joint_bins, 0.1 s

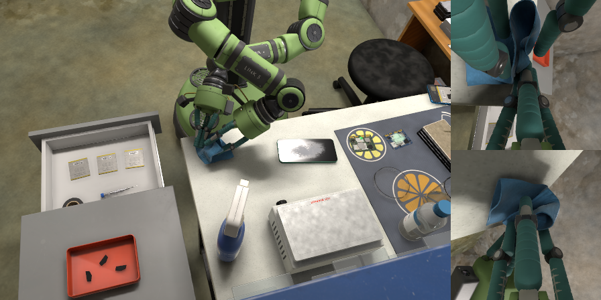R joints 94 12 -116 67 74 -108 -18, 556 -239 293, 0 -76 -65, 94 -23 27, 35. L joints 52 -18 -79 70 -10 -60 157, 542 -276 279, 81 -43 -40, 35 -19 92, 2. Torso joints 560. Camera 1010 -369 1051, -48 17 -86, 25 97 5

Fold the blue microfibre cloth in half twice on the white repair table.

129 129 130 134 128 130 138 87 128 128 128 127 128 129 128 0 129
